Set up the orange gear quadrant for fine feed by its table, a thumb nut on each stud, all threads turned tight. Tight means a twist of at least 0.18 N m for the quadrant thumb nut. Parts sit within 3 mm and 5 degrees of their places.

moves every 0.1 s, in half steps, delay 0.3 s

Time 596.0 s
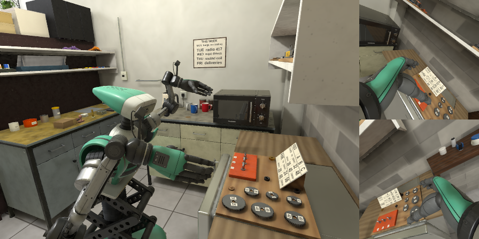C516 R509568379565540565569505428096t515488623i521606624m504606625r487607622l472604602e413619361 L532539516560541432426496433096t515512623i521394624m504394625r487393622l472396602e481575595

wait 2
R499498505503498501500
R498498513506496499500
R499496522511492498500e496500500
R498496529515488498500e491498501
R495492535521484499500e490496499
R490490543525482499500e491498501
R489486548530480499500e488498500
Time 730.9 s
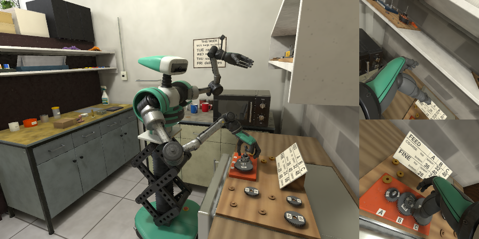C516 R586618482500600500592500461054t515513625i524580625m506581625r490540566l479539560e489601456 L600503559545542421414496449096t515512623i521394624m504394625r487393622l472396602e569550633

R535504551t500499500i500499500m499500500
R519502528t501508499i500495499m500495499r500500499l500500499
R506500510502500499500t500502500i500499500m500499500r500500501l500499500
Rt500509498i499496499m500496499r500500499l500500499
R499500498t500499500i500502500m500501500r500500501l500500501
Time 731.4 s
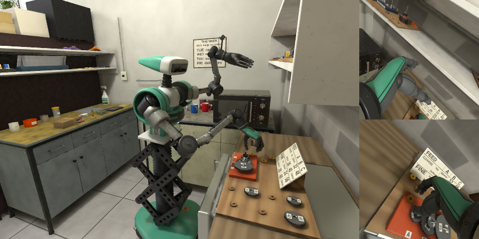C516 R599620501500600499593500462039t515518625i524572625m506573625r490540566l479539560e506600470 L600503559545542421414496449096t515512623i521394624m504394625r487393622l472396602e569550633

hold
Rt500497501m500502501
hold
Rl500500499
hold
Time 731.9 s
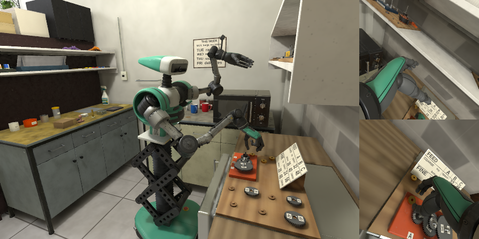C516 R600620502500600500593500462035t515522624i524571625m506571625r490540567l479539560e506600471 L600503559545542421414496449096t515512623i521394624m504394625r487393622l472396602e569550633

R500502500
R501520502
R502538503
R501542502
R498534501t500503500i500499501m500497500
R498520501t500505500i500496501m500495500
Rt500505500m500495500
R500502500t500505500i500494500m500495500
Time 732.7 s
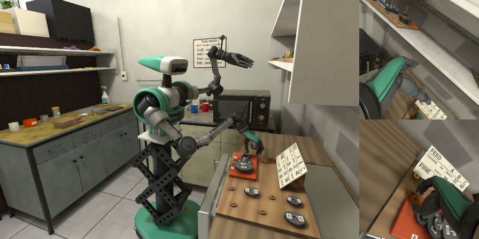C516 R600625503500600500593500462035t515522624i524572625m506572625r490540567l478539559e505602472 L600503559545542421414496449096t515512623i521394624m504394625r487393622l472396602e569550633

Rt500504500i500493499m500495500
Rt500499500i500492500m500499500
Ri500495499
Rt501512497i499495498m500494497r500500498
Rt502524493i498491497m500489496r500500497l501500497
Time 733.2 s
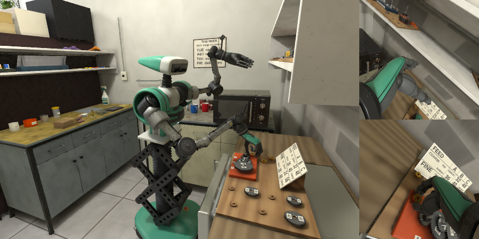C516 R600628503500600500593500462025t515527625i524566626m506566626r490540567l478539559e504603472 L600503559545541421414496449096t515512623i521394624m504394625r487393622l472396602e569550633

R500500500t502524493i498491497
Rt502525492i498490497m500490496r500500497
Rm499489495r500500497l501500497
Ri498489496r500500497
R500496500t503525491m499488495r500500497
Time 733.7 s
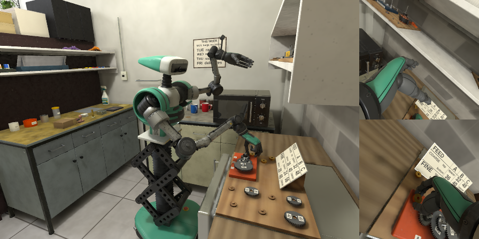C516 R600628503500600500593500462022t515528624i524564625m506564625r490540564l479539558e504603472 L600503559545542421414496449096t515512623i521394624m504394625r487393622l472396602e569550633

R500478500500498500500r500500497l500500498
R500456500500494500500t503526491i498488496
R500438500500476500500r500501497l500501498e507476477
R497430499500454500500i498487496m500487495
R490434494500438500500t503528490
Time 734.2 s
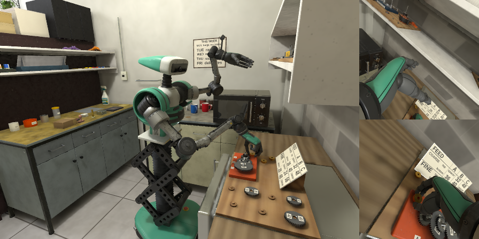C516 R600628503500600500593500462021t515528624i524564625m505564625r490540560l479539554e504602472 L600503559545542421414496449096t515512623i521394624m504394625r487393622l472396602e569550633

R479446489500432500500r499501499l500501499
R467464480503432501500
R457482474503432501500
R452504475501436502500i498486495m500486494r500502499l500501500
R458520476500444500500
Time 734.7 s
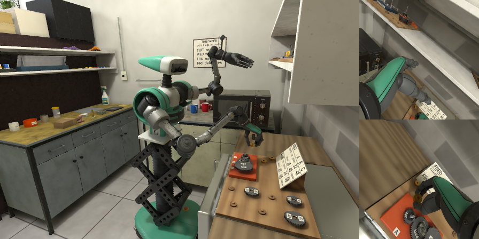C516 R599613502500600499600500496021t515529624i523564625m505564625r491541557l479540552e504596464 L600503559545541421414496449096t515512623i521394624m504394625r487393622l472396602e569550633

R473526486502460499500
R487522494501478502500
R497512499501492502500
R500504500
hold
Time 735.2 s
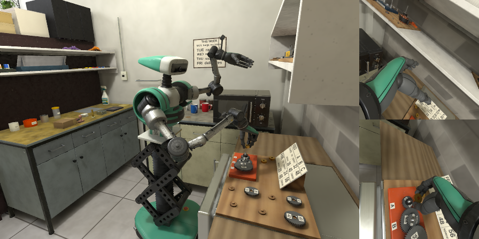C516 R588612496501600500586499551021t515529624i524564625m506565625r490543556l478542551e495596455 L600503559545542421414496449096t515512623i521394624m504394625r487393622l472396602e569550633

hold
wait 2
R501510502
R499522503
R498526501498500501500
R498522501
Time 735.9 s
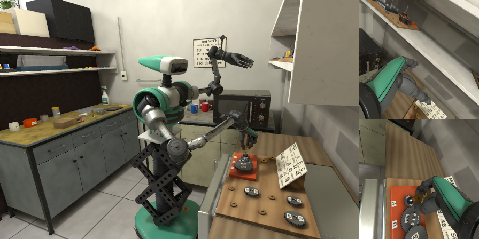C516 R588614496500600500584500554021t515529624i524564625m506565625r490543556l478542551e495596455 L600503559545542421414496449096t515512623i521394624m504394625r487393622l472396602e569550633

R498522501
R498520501
R500512500
hold
hold
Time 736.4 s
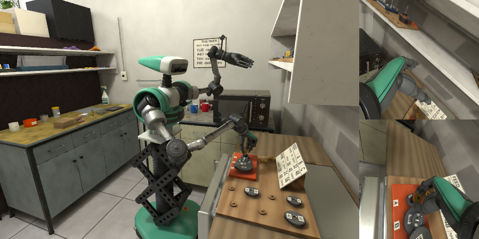C516 R588620496500600500584501554021t515529624i524564625m506565625r490543556l478542551e494598456 L600503559545542421414496449096t515512623i521394624m504394625r487393622l472396602e569550633

hold
R500506500500536500500
R500506500500572500500
R500506500500588500500
R500506500500590500500
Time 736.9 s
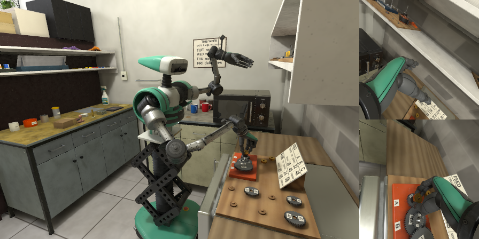C516 R588621496500600500584500554020t515529624i524564625m506564625r490543556l478542551e493599456 L600503559545541421414496449096t515512623i521394624m504394625r487393622l472396602e569550633

R500506500498590501500
R500504500498586501500
R500504500500556500500
hold
R499504498498504501500
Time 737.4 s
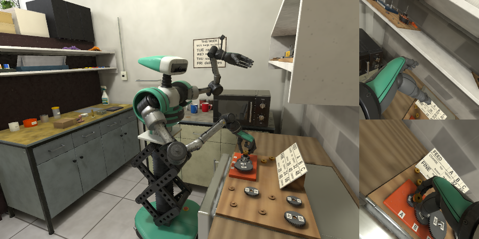C516 R588621496500600500598500479020t515529624i524564625m506564625r490543556l478542551e493604461 L600503559545541421414496449096t515512623i521394624m504394625r487393622l472396602e569550633

hold
hold
Rt503521493i498490497m500490496
Rt501507498i499497499m500496499
R503502498t500499500i500501500m500501500
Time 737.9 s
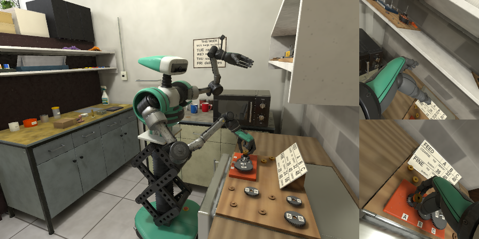C516 R588621496500600500593500463020t514529624i524564625m506564625r490543556l478542551e496605465 L600503559545541421414496449096t515512623i521394624m504394625r487393622l472396602e569550633

R505498497t500499500i500501500m500501500
R507494496t500499500i500502500m500502500
R511492498t500499500i500503500m500503500
R521492508t500498499i500505500m500504500r500499501l500499501
R530496515t501500499r500499502l500500503
R536498509t502504499r500498506l500499504
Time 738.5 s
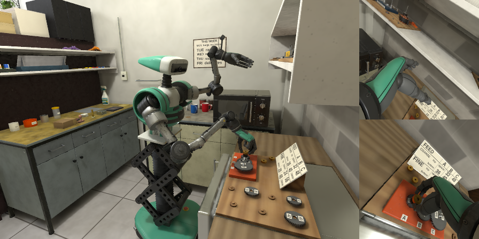C516 R588621496500600500593500463026t514524625i524565625m506566625r490543556l478542551e497604465 L600503559545542421414496449096t515512623i521394624m504394625r487393622l472396602e569550633

R535498496t502507499r500499504l501497504
R527500479t500509499r500497504l501498505
R516500468t498508499r500498503
R498500462t496506499r500499503
R484500461t493503500m501501500l500500502
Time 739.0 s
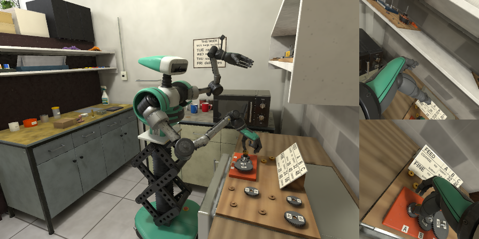C516 R596620497500600500593500463035t518520624i524570625m506570625r490541561l478539556e502602469 L600503559545541421414496449096t515512623i521394624m504394625r487393622l472396602e569550633

R470500473t493499500
R463502489t494496501r500501501
R467502508t496493501r500501501
R476502521t499492502r500501501e490504494
R489500532t501493501
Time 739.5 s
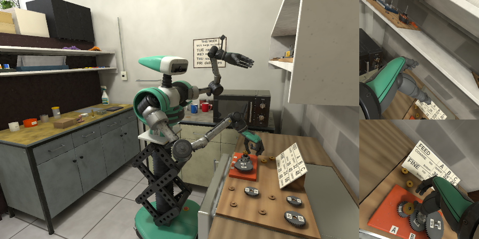C516 R595620490500600500593500462024t515531623i524570625m507570625r490539564l478539559e499602465 L600503559545542421414496449096t515512623i521394624m504394625r487393622l472396602e569550633

R503498536t503495501r500500501
R518500534t505498501
R529500525t506501500
R535500507t506505500
R533500490t504507499
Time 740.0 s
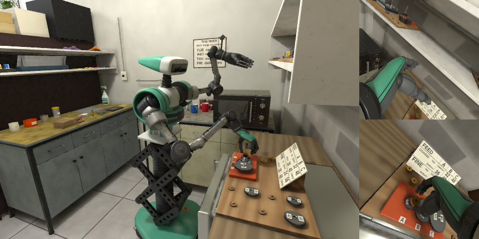C516 R590620496500600500593500463037t510518625i524570625m507571625r490540566l478539560e497604465 L600503559545542421414496449096t515512623i521394624m504394625r487393622l472396602e569550633

R524500474t502508499
R512498465t499508499
R493500460t496507499
R479500461t492504500
R470500476t491498500
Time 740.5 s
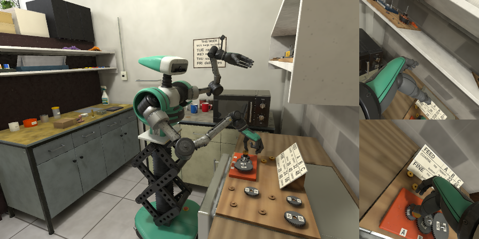C516 R597620496500600500593500463034t522521625i524570625m507571625r490540566l478539560e502602468 L600503559545541421414496449096t515512623i521394624m504394625r487393622l472396602e569550633

R464500494t492494501
R468502512t495492501
R477500528t498491502
R493500535t501493501
R508500537t503495501
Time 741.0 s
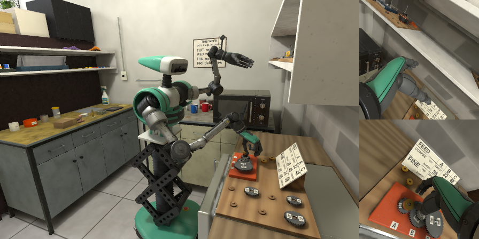C516 R591620490500600500593500463026t512530623i524570625m507571625r490540566l478539560e497603464 L600503558545542421414496449096t515512623i521394624m504394625r487393622l472396602e569550633

R523500531t505498500
R532500518t506502500
R535500500t506505500
R530498484t504508500
R519498470t501509499
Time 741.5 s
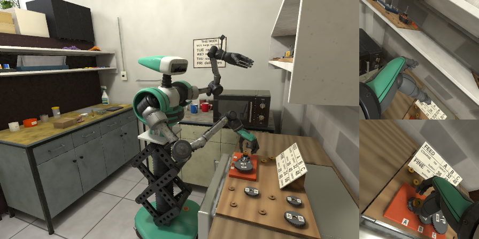C516 R592621498500600500593500463040t512516625i524570625m507571625r490540566l478539560e499604467 L600503559545541421414496449096t515512623i521394624m504394625r487393622l472396602e569550633

R505500462t498508499
R488500460t494506499
R475500466t491502499e474502471
R465500481t491496500
R463502496t493493501
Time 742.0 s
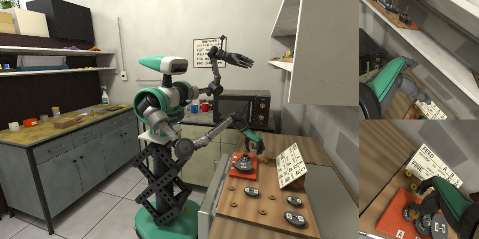C516 R597621493500600500593500463028t523527624i524570625m507571625r490540566l478539560e502602468 L600503559545541421414496449096t515512623i521394624m504394625r487393622l472396602e569550633

R469504502t496491502
R479504501t499492501
R489502497t502497501
Rt503499500
Rt503501500
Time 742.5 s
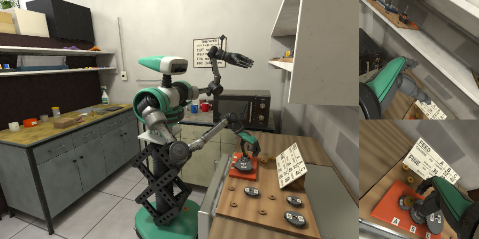C516 R590621490500600500593500463031t511524624i524570625m507571625r490540566l478539560e496603463 L600503559545542421414496449096t515512623i521394624m504394625r487393622l472396602e569550633

hold
hold
R509498532
R520496558500498500500
R530496550
R535498524t506506500
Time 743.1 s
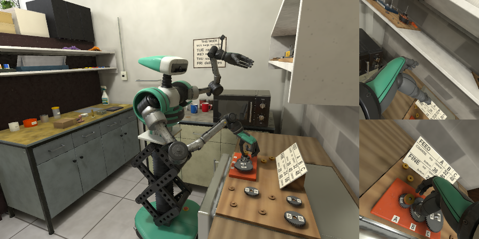C516 R589621490500600499593500462033t515523624i524570625m507571625r490540566l478539560e495604462 L600503559545542421414496449096t515512623i521394624m504394625r487393622l472396602e569550633

R534500494t504509499
R525500476t502510499
R514500464t500509499
R499500459t497506499
R484500461t493503499
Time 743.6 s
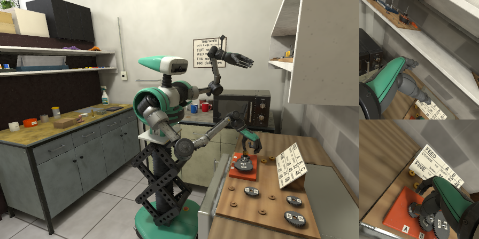C516 R596621497499600500593500464035t518520625i524570625m507571625r490540566l478539560e502603469 L600503559545541421414496449096t515512623i521394624m504394625r487393622l472396602e569550633

R472500472t492498500
R466502490t493495501
R466502506t496493502
R477500520t499493501
R487500529t500494501
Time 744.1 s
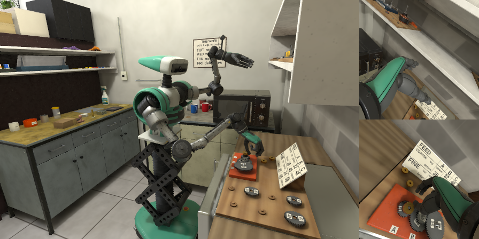C516 R595621490500600500593500463024t516532623i524570625m507571625r490540566l478539560e499602465 L600503559545542421414496449096t515512623i521394624m504394625r487393622l472396602e569550633

R502500534t502495501
R513500534t504498501e521494516
R525498527t505501500
R533498513t506504500
R535500496t504506499
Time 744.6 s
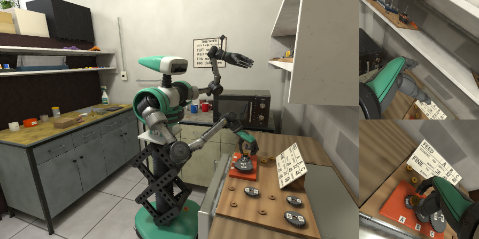C516 R590621495500600500593500464037t510519625i524570625m507571625r490540566l478539560e496605465 L600503559545542421414496449096t515512623i521394624m504394625r487393622l472396602e569550633

R528500481t502508499
R516500468t499508499
R503498461t497507499
R486500462t493505499
R473500467t491500500
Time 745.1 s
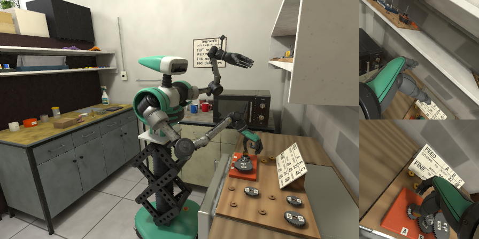C516 R597621496500600500593500464035t520521625i524570625m507571625r490540566l478539560e502602468 L600503559545541421414496449096t515512623i521394624m504394625r487393622l472396602e569550633

R466502483t492495500
R464502498t495493501
R472502503t498493501
R481500500t500495501
R491500496t502498501
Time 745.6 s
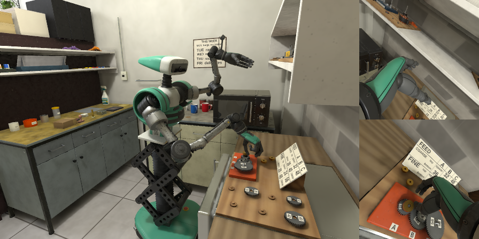C516 R592621489500600500593500463026t513529623i524570625m507571625r490540566l478539560e498603464 L600503558545542421414496449096t515512623i521394624m504394625r487393622l472396602e569550633

R496500498t503499500
hold
Rt501500500
hold
hold
R499496505500478500500
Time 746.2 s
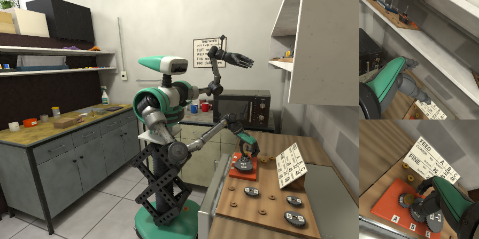C516 R589622489500600500593500463033t514523624i524570625m507571625r490540566l478539560e494604463 L600503559545542421414496449096t515512623i521394624m504394625r487393622l472396602e569550633

R498494508500456500500
R498494508500442500500
R498494508500436500500
R499494510503434501500
R499494510503432501500
R498496508503434501500
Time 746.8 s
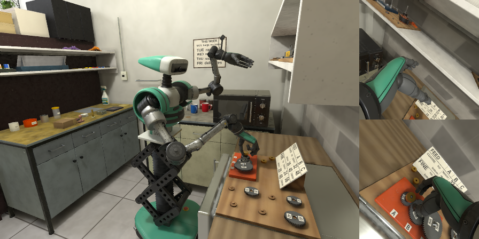C516 R588621491500600499599500489033t515523624i524570625m507571625r490540566l478539560e492603459 L600503559545541421414496449096t515512623i521394624m504394625r487393622l472396602e569550633

R498496508500434500500
R498494508500434500500
R496494509500434500500
R497496511503438501500
R497498511502444499500
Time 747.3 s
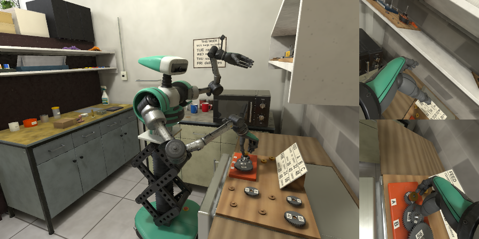C516 R588620493500600499589500547033t515523624i524570625m507571625r490540566l478539560e493599455 L600503559545542421414496449096t515512623i521394624m504394625r487393622l472396602e569550633

R498508508500466500500
R499518505t500503500i500498500m500497500
R498518501500498500500t500505500i500496500m500495500
Ri500496500
R500502500t500504500i500496500m500495500
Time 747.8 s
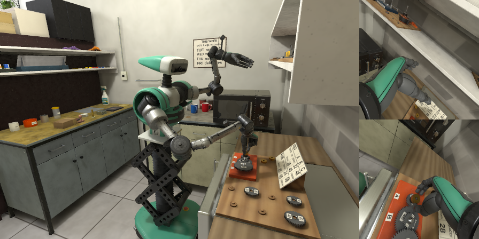C516 R588620496500600500555500583033t515523624i524570625m507571625r490540566l478539560e499595457 L600503559545542421414496449096t515512623i521394624m504394625r487393622l472396602e569550633

Rt500499500i500496500m499500500
Ri500495500
Rt501508498i500497499m499496498
Rt502525493i498491497m500488496r500500497l501500498
R499500498500506500500t503527491i498490496m500487495
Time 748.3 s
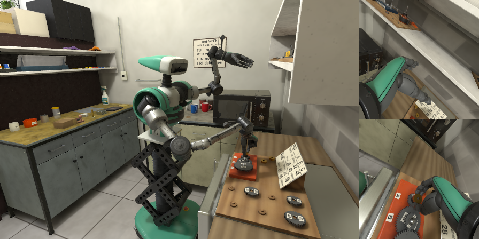C516 R588622496500600500555500583026t515526625i524565625m506567626r490540566l478539560e498596457 L600503559545541421414496449096t515512623i521394624m504394625r487393622l472396602e569550633

R500500500500534500500t503529490i498488496m500487495r500500497l501500497
R500500500500566500500t503530488i498486495m499485494r500500497l501500497
R500500500500582500500r500500497
R500500500500584500500t503533486i498485495m499483493r500500497l500500498
R500500500500586500500t504536483i497482493m499481491r500500497l500500498
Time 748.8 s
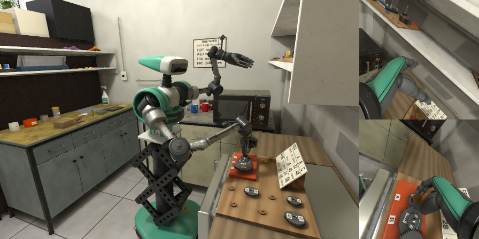C516 R587622496500600500568500574021t515529624i524564625m507565625r490540563l479539557e497597457 L600503559545542421414496449096t515512623i521394624m504394625r487393622l472396602e569550633

R502500499499586498500t504539480i497480492m499479490l500500498
R502500499497586499500t504539481m500479490r500501497l500501498
R502498499498586501500l500501498
R503498498500586500500t501537481
R502498499500584500500
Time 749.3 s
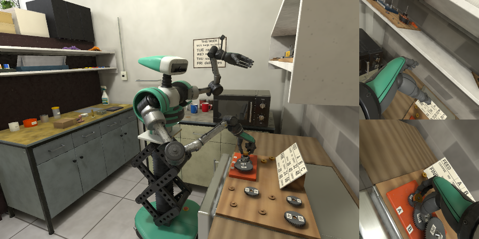C516 R587622496500600500600500507019t517531624i524563625m503565625r491540559l479539554e491602458 L600503559545541421414496449096t515512623i521394624m504394625r487393622l472396602e569550633

R501498497497568499500i497482493r499501499l500501499
R501498497497552499500t501536483i497484494m499480491
R501498497500542500500t500528489i497488496m500484494l500501499e525494522
R501498497500540500500t501531486i496487495m500483492r500502499l500501499
R500498496498540501500t502535484i496485494m501480491
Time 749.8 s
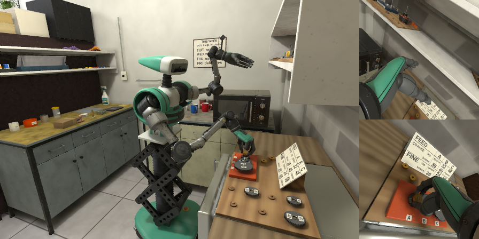C516 R588622497500600500581500442019t516530624i525562625m506565625r490541557l478541552e498606469 L600503559545542421414496449096t515512623i521394624m504394625r487393622l472396602e569550633

R498498497498540501500t503539481i496482493m499479490
R498498497500540500500i497482493
R501496497500540500500e513516569
R501496497500540500500t502538481m501479489e505534618
R498496497500538500500e500530626
